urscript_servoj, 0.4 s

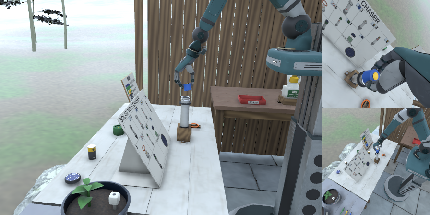R joints -2 35 120 4 -5, 522 29 296, -27 -6 -96, 96 10 -27, 27, tips 16 24 124, 21 67 126, 5 65 125. Torso joints 890. Base. Camera 483 1200 561, 13 -94 -31, -99 -14 1
servoj([-0.0348, 0.6046, 2.0910, 0.0754, -0.0795])
rq_move(183)
set_thumb([0.016, 0.024, 0.124])
set_index([0.021, 0.067, 0.126])
set_middle([0.005, 0.065, 0.125])
set_torso([0.890])
set_base([0.000, 0.000, 0.0000])

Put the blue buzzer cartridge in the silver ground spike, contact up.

servoj([-0.0405, 0.6088, 2.1499, -0.0831, -0.3564])
rq_move(224)
set_thumb([0.018, 0.040, 0.121])
set_index([0.020, 0.053, 0.122])
set_middle([0.004, 0.062, 0.124])
set_base([0.000, 0.000, 0.0001])
